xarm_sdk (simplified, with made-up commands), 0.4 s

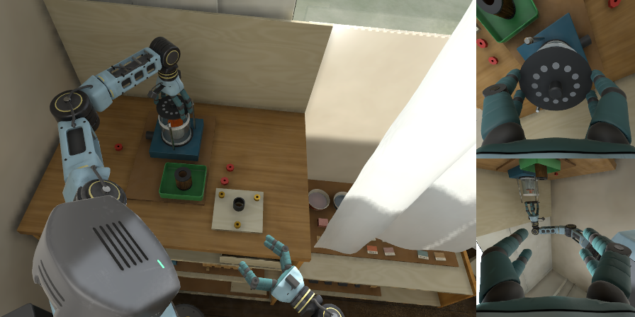R 357 38 220, -25 97 0, -97 -25 0, 80, tips 19 -48 131, 19 48 131, -19 48 131, -19 -48 131. L 389 620 210, 0 0 -100, -43 90 0, 101, tips 18 59 132, 19 -58 132, -19 -59 132, -19 59 133. Base. Camera 137 -150 1052, 33 46 -82, 86 -51 5
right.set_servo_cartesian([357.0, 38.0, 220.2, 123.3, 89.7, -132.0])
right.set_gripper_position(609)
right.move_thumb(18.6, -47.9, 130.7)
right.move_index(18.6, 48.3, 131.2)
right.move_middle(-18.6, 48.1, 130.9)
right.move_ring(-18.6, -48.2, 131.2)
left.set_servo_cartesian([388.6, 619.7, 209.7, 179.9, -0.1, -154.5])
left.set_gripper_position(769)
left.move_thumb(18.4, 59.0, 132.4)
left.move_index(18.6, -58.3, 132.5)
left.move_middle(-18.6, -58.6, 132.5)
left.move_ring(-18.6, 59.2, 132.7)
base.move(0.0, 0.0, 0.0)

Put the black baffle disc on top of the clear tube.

right.move_thumb(18.6, -48.3, 130.6)
right.move_index(18.6, 48.6, 131.1)
right.move_middle(-18.6, 48.4, 130.9)
right.move_ring(-18.6, -48.8, 131.1)
left.set_servo_cartesian([387.9, 619.2, 168.0, 179.9, -0.1, -154.5])
left.set_gripper_position(658)
left.move_thumb(17.1, 38.9, 135.4)
left.move_index(20.6, -27.3, 134.5)
left.move_middle(-16.6, -27.5, 134.5)
left.move_ring(-16.6, 27.2, 135.7)
